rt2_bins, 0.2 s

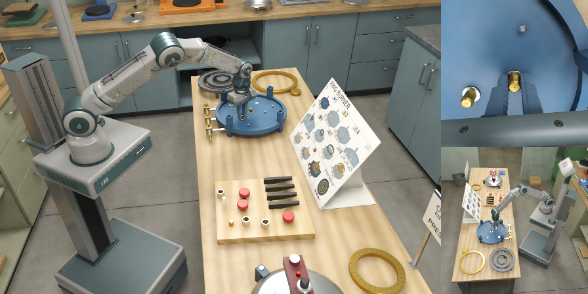R 428 521 59, 0 1 -100, -45 -89 -1, 15. Base. Camera 1044 -694 922, -41 68 -60, 87 49 -5

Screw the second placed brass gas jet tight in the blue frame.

0 128 128 128 127 128 126 255 128 128 128
